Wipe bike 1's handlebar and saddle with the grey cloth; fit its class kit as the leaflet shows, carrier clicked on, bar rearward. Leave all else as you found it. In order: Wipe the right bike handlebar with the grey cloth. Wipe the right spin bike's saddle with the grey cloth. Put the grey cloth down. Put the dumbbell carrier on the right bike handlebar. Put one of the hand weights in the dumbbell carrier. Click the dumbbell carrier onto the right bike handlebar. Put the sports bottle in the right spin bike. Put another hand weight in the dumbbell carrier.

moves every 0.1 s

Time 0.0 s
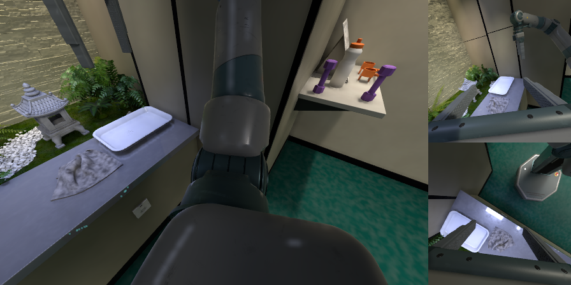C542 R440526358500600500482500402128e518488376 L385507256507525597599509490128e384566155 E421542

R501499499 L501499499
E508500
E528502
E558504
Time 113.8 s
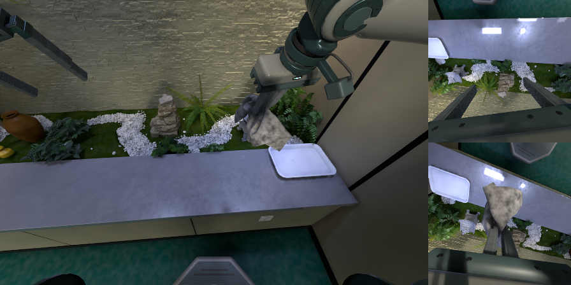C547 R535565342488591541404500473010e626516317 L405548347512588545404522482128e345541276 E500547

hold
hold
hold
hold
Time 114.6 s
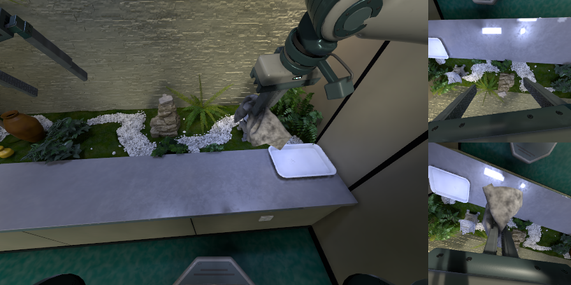C547 R535565342488591541404500473010e626516317 L405548347512588545404522482128e345541276 E500547

hold
R502502500
R505523509500501500500
R508549519500503500500
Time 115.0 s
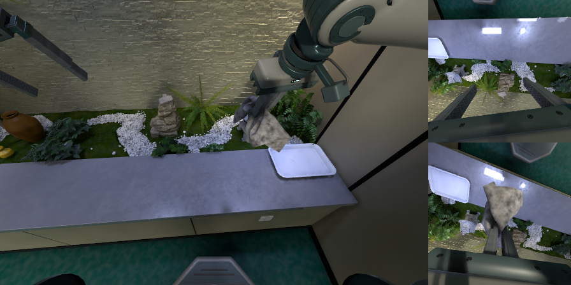C547 R535569344489591541404500474010e627518317 L405548347512588545404522482128e345541276 E500547

R511570528500505500500
R513578531501506500500
R514580532502506501500e506554507
R514580531502506501500e507553504
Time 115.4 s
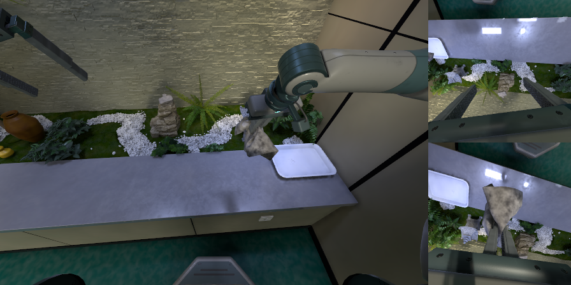C547 R539595355492591541402500480010e629534321 L405548347512588545404522482128e345541275 E500547

R513580531502506501500e505552503
R513580531501507500500
R513581532501507500500
R514581533501507500500
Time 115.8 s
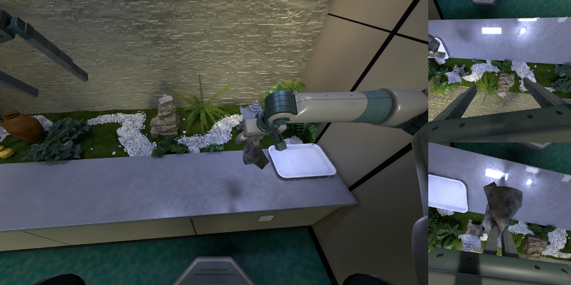C547 R543622366495591542401500488010e630552322 L405548347512588545404522482128e345541276 E500547

R514581533502507500500e494550501
R514581533502507500500e492547501
R513581533502507501500e489545501
R513580533502507501500e486545501
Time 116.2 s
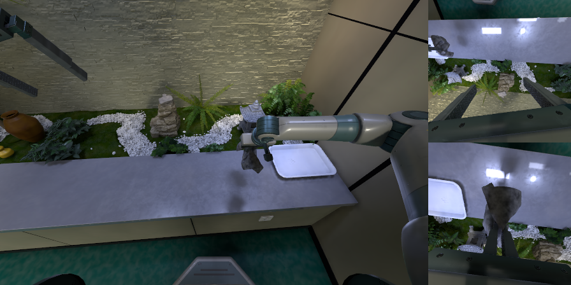C547 R547649377498590543400500495010e627567322 L405548347512588545404522482128e345541276 E500547

R516580531502507500500e485545500
R519578528501507500500e485544498
R523570521501506500500e490538495
R526558514e496530492
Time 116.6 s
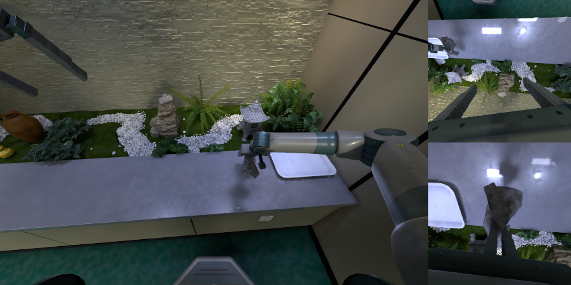C547 R552672385501590543400501502010e623581322 L405548347512588545404522482128e345541275 E500547

R529550506e503524489
R532545502e507520487
R535544499
R535543499
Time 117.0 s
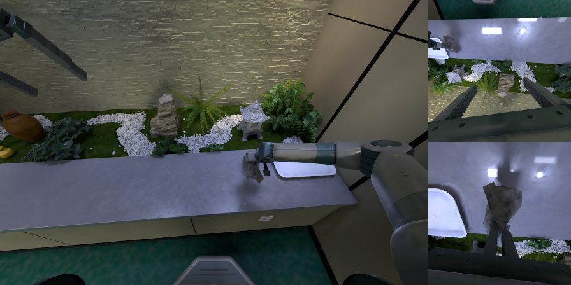C547 R563690387502590544400500503010e625589318 L405548347512588545404522482128e345541276 E500547

R536542498
R536543498
R536543497e503518488
R535542498e500517490
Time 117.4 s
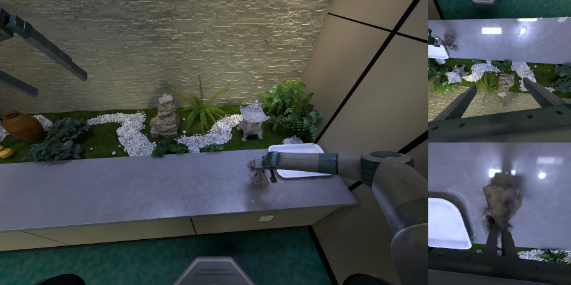C547 R575705387502590544400500503010e627595313 L405548347512588545404522482128e345541276 E500547

R529540498e497517492
R522536498e493518494
R513525498e493514497
R506513498500501500540
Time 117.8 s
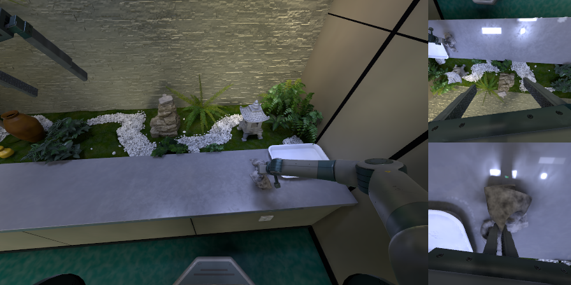C547 R582716387501590544400500503010e626600310 L405548347512588545404522482128e345541276 E500547

R503504499500501500540
R502501499500501500540
R500500499500501500529
hold
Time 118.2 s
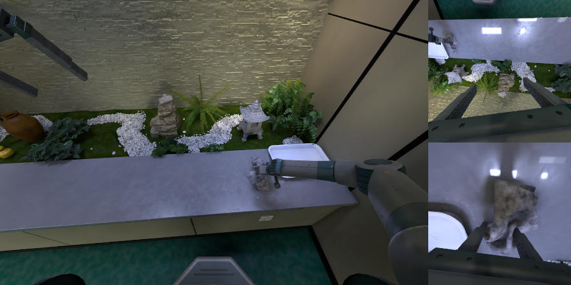C547 R582717387502590544400500504069e626601310 L405548347512588545404522482128e345541276 E500547

hold
R500498499
R500483497
R500464496
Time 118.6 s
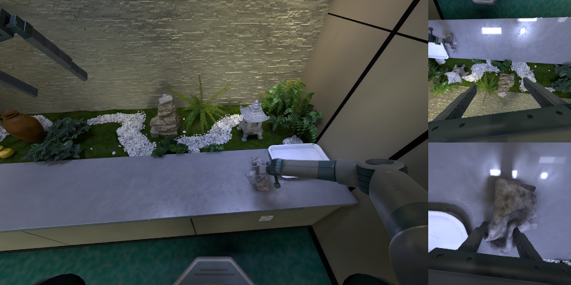C547 R582714386502590544400500504069e627600310 L405548347512588545404522482128e345541276 E500547

R500449494e522470498
R501442494e523466498
R500441492e522466498
R498441492e521467496
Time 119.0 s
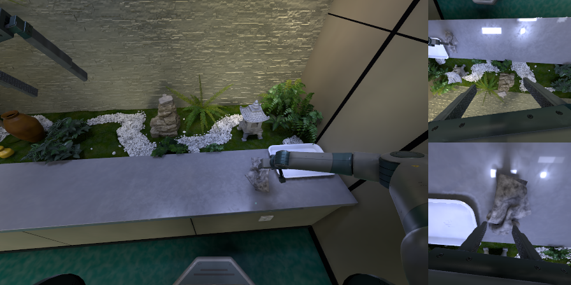C547 R582696384502590544400500504069e634590309 L405548347512588545404522482128e345541276 E500547

R494436489500499500500e520465496
R491429486500498500500e519462496
R486423482e518461496
R482419480499497500500e515461497
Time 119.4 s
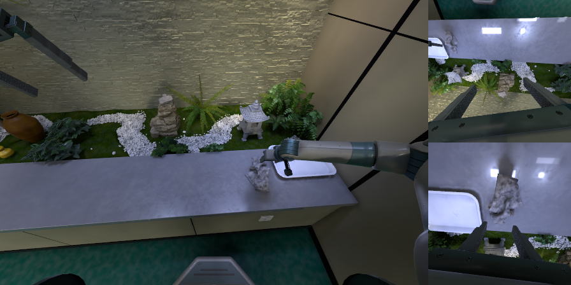C547 R578672380501590545400500503069e641578307 L405548347512588545404522482128e345541276 E500547

R480418478499496500500e512461498
R479417478499496500500e510460499
R479417477499496500500e506459501
R479416477499497500500 L503500499500500500492
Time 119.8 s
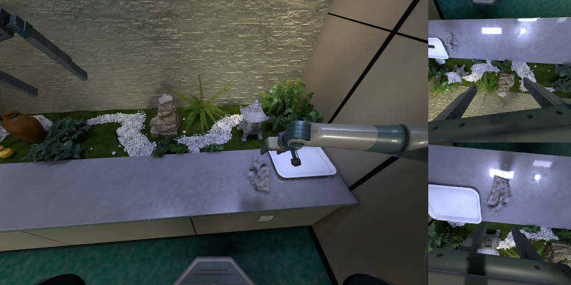C547 R571645373499590544400500498069e645565306 L405548347512588545404522482127e345541276 E500547

R478416477499497500500 L517506499500503502500
R478416477499496500500 L535514498500506504493
R478417477499496500500e495457506 L550520499500508506500
R479417478499496500500e491452507 L557522499500509506492
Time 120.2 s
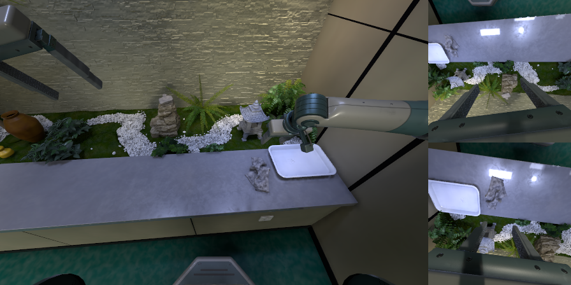C547 R564617365497590544400500494069e646552307 L417553348511589544402518488104e348541282 E500547

R479417478499496500500 L558523499500510506500
R478416477499496500500 L558523498500510506493
R478415477499497500500 L558523498500510506500e529492543
R477415477499497500500 L558523498500510506492e530486540
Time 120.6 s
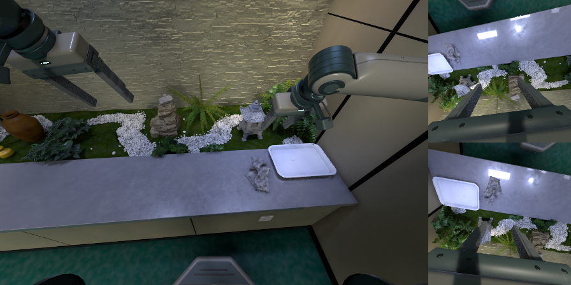C547 R557589358496590543400500490069e643536308 L436561348509590543401510499089e356539296 E500547

R477415477499497500500 L557523498500510506500e534487541
R477415476499496500500 L557523498500510506492e539492544
R478416476499496500500 L557523498500510506500e542495545
R478419478499496500500 L556522499500510506500e543488540
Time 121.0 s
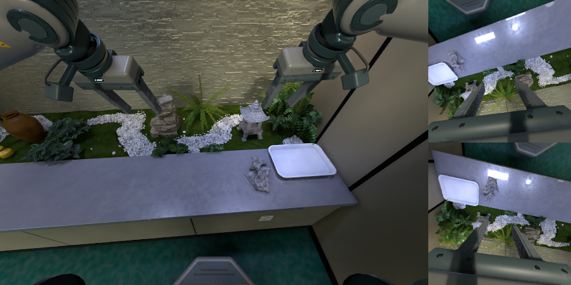C547 R550562351494590542401500486069e637519308 L455569348507590542401503510081e368535310 E500547

R484440483 L541516499500508504500e531488526
R491466489 L523508498e517490512
Le505497503
hold
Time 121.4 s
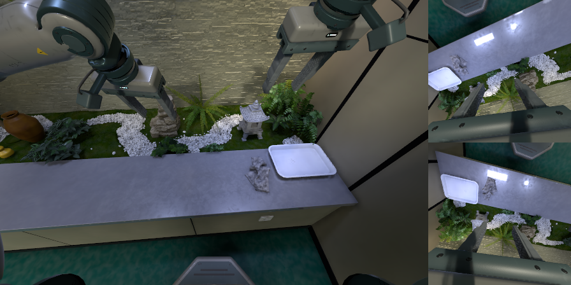C547 R547550347493591542401500484069e632509308 L463572347506591542401500515081e376531317 E500547

hold
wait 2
R500499499
L499499499
hold
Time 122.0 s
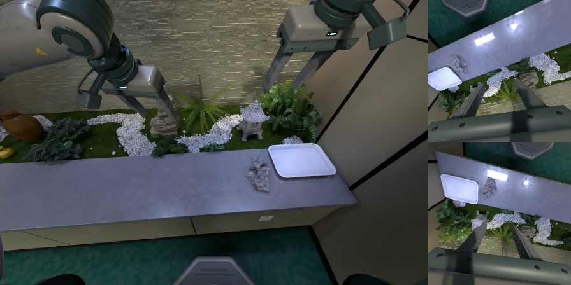C547 R547550348493591542401500484069e632509308 L462572347507591542401500516081e376531317 E500547

L499500500
hold
hold
hold
hold
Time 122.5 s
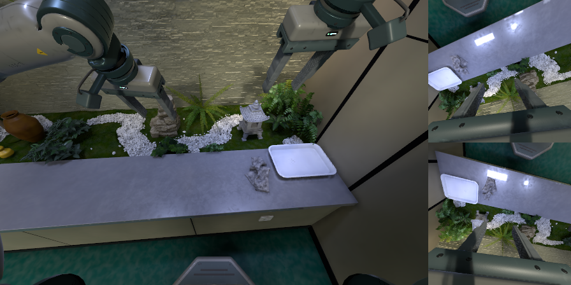C547 R547550348493591542401500484069e632509308 L462572348507591542401500516081e376532317 E500547

B497498499
B492495497
L501498497 B485490495
B479486493
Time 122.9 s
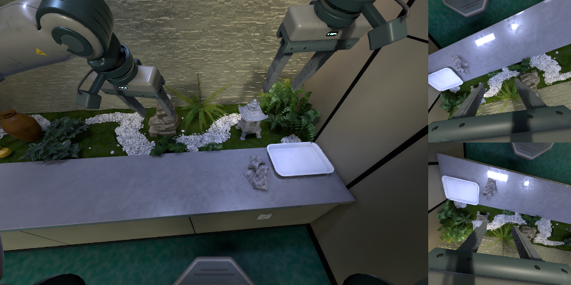C548 R547550347494591541401500484069e634509305 L463573347507591541401500516081e378531315 E500547

B473482491
B467478488
B462475487
B457472485
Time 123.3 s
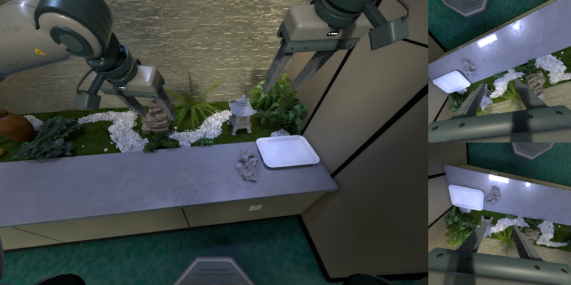C547 R547550347494591542401500484069e632509307 L462572347507591542401500516081e376531316 E500547

B453470483
B449467482
B446465481
B443464481
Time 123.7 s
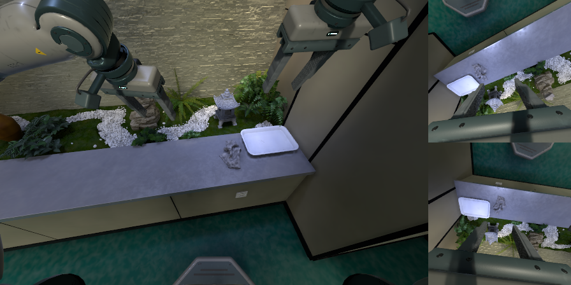C547 R547550347493591542401500484069e632509307 L462572347507591542401500516081e376531316 E500547

B442463480
B441462479
B440462479
B441462479
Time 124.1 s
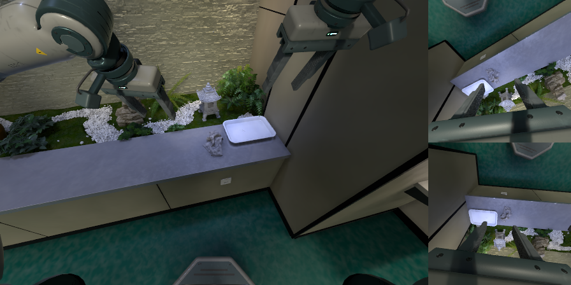C547 R547550347493591542401500484069e635509303 L462572348507591542401500516081e379532314 E500547

B442463480
B444464480
B446465481
B449467482
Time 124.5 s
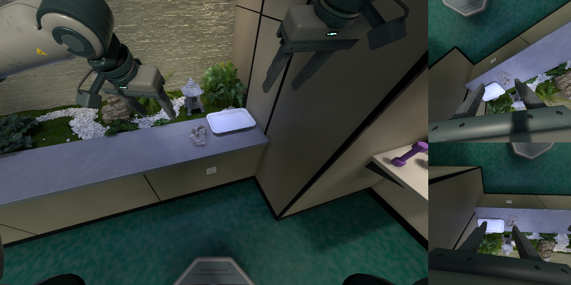C547 R546550348493591542401500484069e632509308 L462572348506591542401500516081e376532317 E500547

B453470484
B457472485
B462475487
B468479489
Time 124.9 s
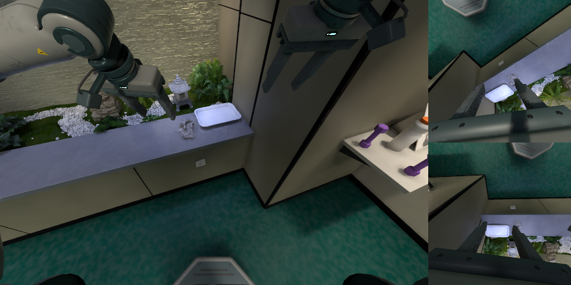C547 R546550348493591542401500484069e632509308 L462572348506591542401500516081e376532317 E500547

B474483490
B479486492
B485490495
B492494497
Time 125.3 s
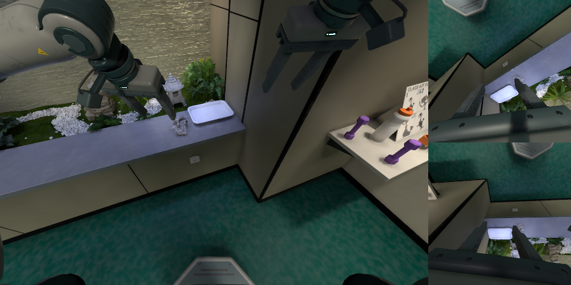C547 R546550348493591542401500484069e632509308 L462572348506591542401500516081e375532317 E500547

hold
B501495499
B503489498
B504482496
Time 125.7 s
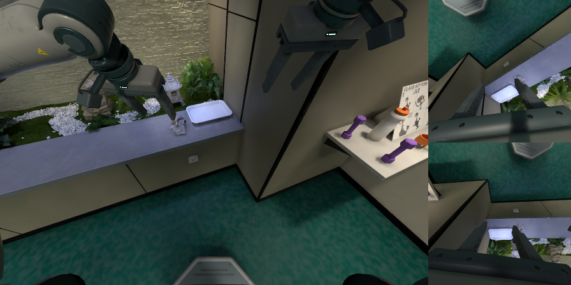C547 R547550348494591542401500484069e634509308 L463572348507591542401500516081e378532317 E500547

B505475494
B506469492
B507463491
B509457490
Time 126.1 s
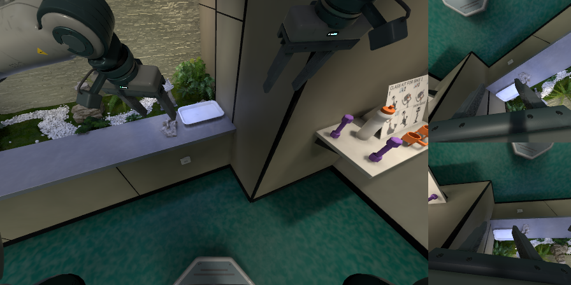C547 R547550348493591542401500484069e633509308 L463572348507591542401500516081e377532317 E500547

B510452489
B511448487
B511444486
B512440485
